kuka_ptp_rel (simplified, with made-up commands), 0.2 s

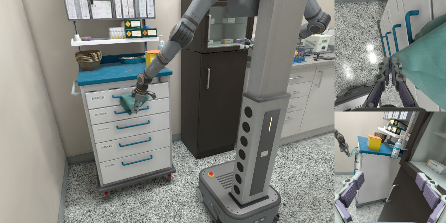R joints -23 44 97 138 -59 56, 416 -211 1117, 43 90 -7, 88 -40 26, 106. L joints -13 38 50 47 -24 56, 300 600 789, 32 26 -91, 94 -17 28, 3. Torso joints 939. Camera -858 805 1297, 86 -31 -41, -35 -94 -3

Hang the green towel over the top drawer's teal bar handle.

L: PTP_REL {A1 2.83, A2 -1.35, A3 -4.02, A4 1.18, A5 1.29, A6 -3.70}
L: GRIP(4.5)
